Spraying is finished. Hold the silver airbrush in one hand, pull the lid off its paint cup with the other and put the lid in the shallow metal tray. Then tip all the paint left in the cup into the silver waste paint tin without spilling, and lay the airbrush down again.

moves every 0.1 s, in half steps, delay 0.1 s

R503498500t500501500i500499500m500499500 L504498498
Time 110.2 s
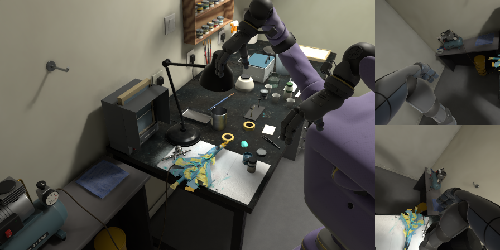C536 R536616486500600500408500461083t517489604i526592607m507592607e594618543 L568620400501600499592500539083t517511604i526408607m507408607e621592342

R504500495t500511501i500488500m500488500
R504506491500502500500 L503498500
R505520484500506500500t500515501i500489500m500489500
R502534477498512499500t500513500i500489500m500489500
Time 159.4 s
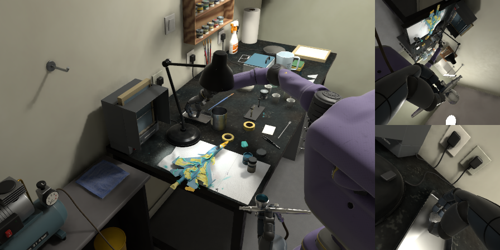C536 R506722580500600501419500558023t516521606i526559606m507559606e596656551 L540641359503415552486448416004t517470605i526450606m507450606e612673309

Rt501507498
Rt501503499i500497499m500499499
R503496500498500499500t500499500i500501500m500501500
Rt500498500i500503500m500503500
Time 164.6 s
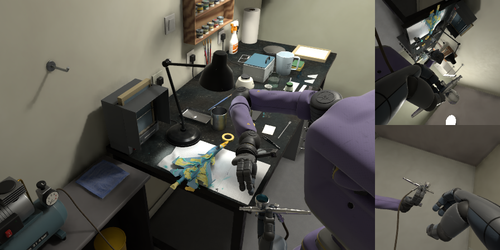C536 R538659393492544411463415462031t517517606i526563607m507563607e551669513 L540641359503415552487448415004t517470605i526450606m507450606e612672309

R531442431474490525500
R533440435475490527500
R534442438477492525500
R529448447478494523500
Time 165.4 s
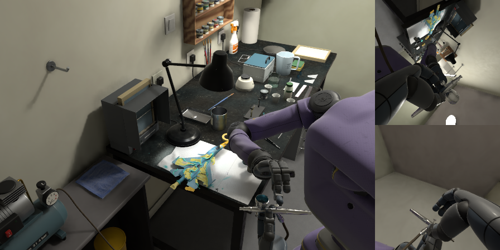C536 R549638369493513401496401487031t517517606i526563607m507563607e547684483 L540641359504414552487448415004t517470605i526450606m507450606e612673309

hold
hold
hold
hold
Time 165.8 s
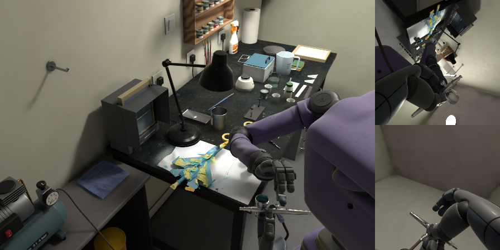C536 R549637368494511401498401490031t517517606i526563607m507563607e548686481 L540641359504414552487448415004t517470605i526450606m507450606e612673309

hold
R503498502
hold
hold
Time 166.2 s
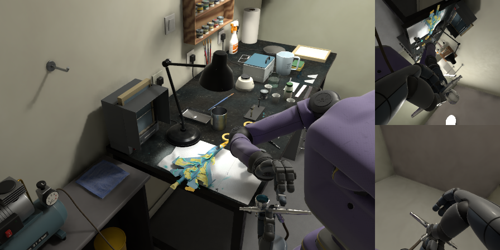C536 R550637368494511401498401490031t517517606i526563607m507563607e548686481 L540641359503414552487448415004t517470605i526450606m507450606e612673309

Rt500501500i500498500m500498500
R504500495t500502500m500499500
R504502488t500506499i500496499m500498499
R505504476498498499500t500501500i500499500m500499500
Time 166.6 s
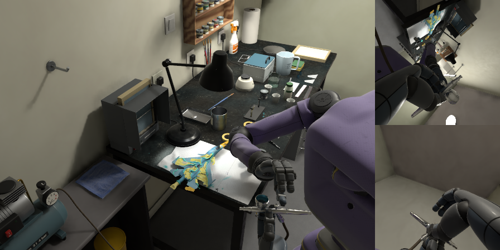C536 R550638367494511401498401490028t517518606i526562607m507562607e548686480 L540641359503415552487448415004t517470605i526450606m507450606e612673309

R505504469t500504499i500496499m500498499
R505502469t500500501i500499500m500500501
R503500475t500504500i500497500m500499500
R501500481t500500501i500499500
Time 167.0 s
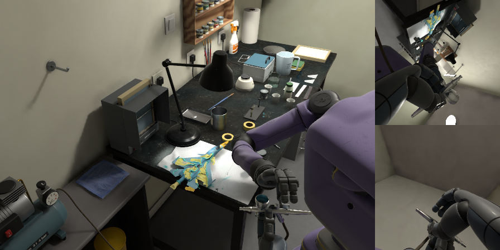C536 R550639361495510401497401490023t517521605i526560606m507560606e550689473 L540641359504414552486448415004t517470605i526450606m507450606e612673309

R501498488t500505499i500496499m500498500
Rt500499500i500499500m500499500
hold
Ri500501500m500501500
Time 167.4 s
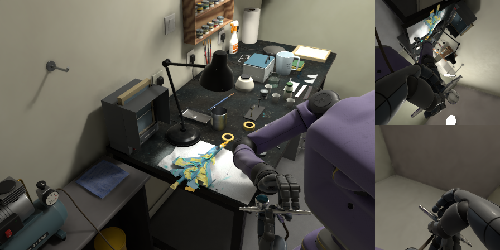C536 R550639358495510401497401490019t517523605i526558606m507558606e550690471 L540641359504414552486448415004t517470605i526450606m507450606e612673309

hold
Rt500504500i500496500m500496500
Rt500505500
hold
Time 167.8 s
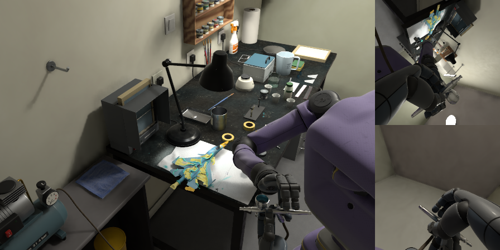C536 R550639358495510401497401490019t517523605i526557606m507557606e550690471 L540641359504414552487448415004t517470605i526450606m507450606e612673309

Rt500504500i500496500m500496500
Rt500504500i500496500m500496500
Ri500496500m500496500
Rt500504500i500496500m500496500
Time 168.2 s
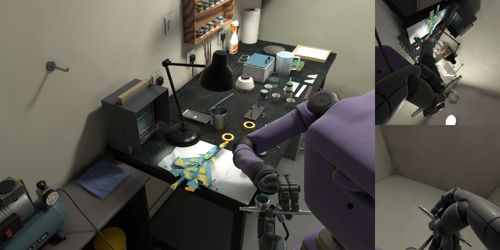C536 R550639358495510401497401490009t517528606i526552606m507552606e550690471 L540641359503414552487448415004t517470605i526450606m507450606e612673309

Rt500499500i500495500m500501500
Rt500502500i500499500m500499500
Rt500506498i500497498m500499499
Rt501511497i500495498m500497499
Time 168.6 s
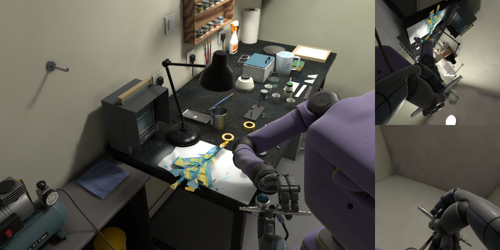C536 R550639358495510401497401490008t517527606i526551607m507551607e550690471 L540641359504414552487448415004t517470605i526450606m507450606e612673309

Ri500494497m500497498
Rt501510497i500493497m500496498
hold
hold
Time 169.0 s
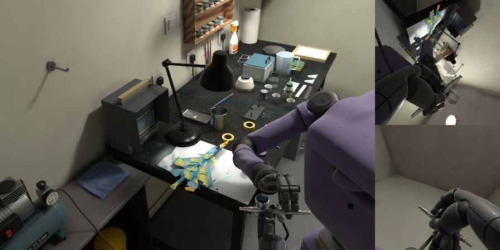C536 R550639358495510401497401490006t517529605i526551606m507551606e550690471 L540641359504414552487448415004t517470605i526450606m507450606e612673309

Rm500496499
hold
hold
hold
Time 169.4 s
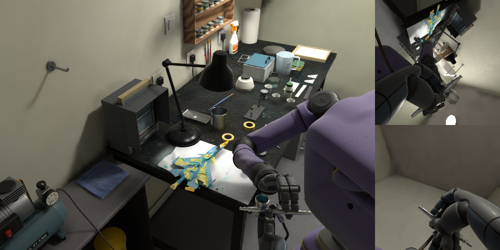C536 R550639358495510401497401490006t517529605i526551606m507551606e550690471 L540641359504414552486448415004t517470605i526450606m507450606e612673309

hold
Rt501512496i500491496m500495498 Lt503471487i500521488m500513494
Rt502523490i500484492m500491496 Lt501488496i500509496m500505498
Rt504534481i500476486m500486494 Lt500501500i500499500m500499500
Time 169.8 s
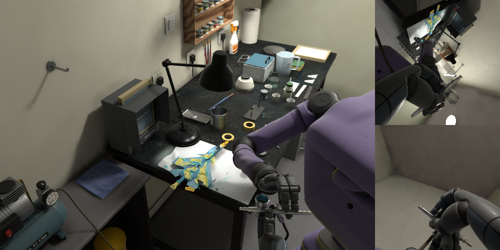C536 R550639358495510401497401490006t517530605i526551606m507551606e550690471 L540641359504414552487448415005t517471605i526450606m507450606e612673309

Rt505536479i500475484m500485493 Lt500503500i500497500m500497500
Lt500504500i500495500m500495500
Lt500512500i500487500m500487500
hold
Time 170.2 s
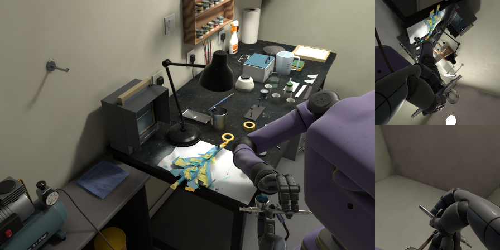C536 R550640358495510401497401490004t518531605i526550606m507550606e550690471 L540641359504414552487448415012t516474605i526446607m507446607e612673309

Lt500507500i500492500m500492500
hold
hold
hold
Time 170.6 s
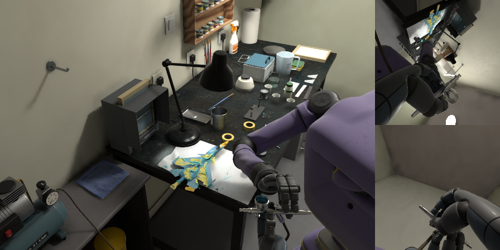C536 R550640358495510401497401490004t518531605i526550606m507550606e550690471 L540641359504414552486448415031t516483605i526437607m507437607e612673309

L503500500
L503504500
R504496505e502500501 L502508497
R504496508e498498506 L503512492
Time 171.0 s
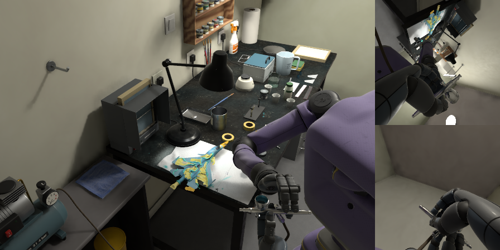C536 R550640358495510401497401490004t518531605i526550606m507550606e550690471 L540642358503414552487448415031t516483605i526437607m507437607e612673309

R506494515e499498512 L503516490
R508494523e499498519 L502520487
R503492532500502500500e496494532 L506518482
R499492542500506500500e493488542 L511518476
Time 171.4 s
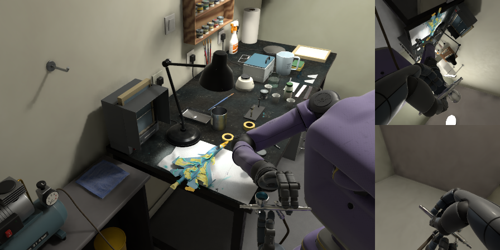C536 R551639362494510401497401490004t518531605i526550606m507550606e549687477 L540647355504414552486448415031t516483605i526437607m507437607e613674309

R485490551500512500500e492480554 L519516464
R473488557500518500500 L527514453
R460488565500526500500 L534514443
R449488569501532498500 L537512440
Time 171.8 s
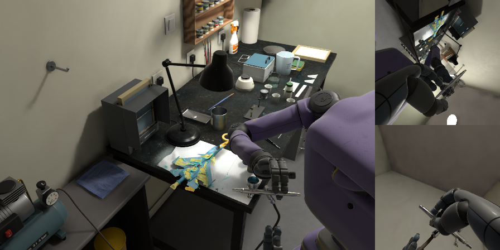C536 R545637374483510402496401491004t518531605i526550606m507550606e547682490 L544651346503414552487448415031t516483605i526437607m507437607e618676305

R441490573503534500500e505466571 L534510443
R437492575503536500500e509468569 L531510448
R436494577501536498500e515476561 L525506463
R436496577501536498500t504534480i500475484e518480556 L515502479
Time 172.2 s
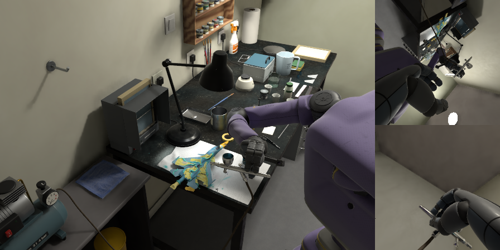C536 R533636388462512408493401491004t518531605i526550606m507550606e549676502 L550653335503415552487448415031t516483605i526437607m507437607e622677301

R437498578501536498500e521482553 L509498492
R437500578501536498500e520484547
R437500578503536500500e521486543
R437502575503536500500e520488537
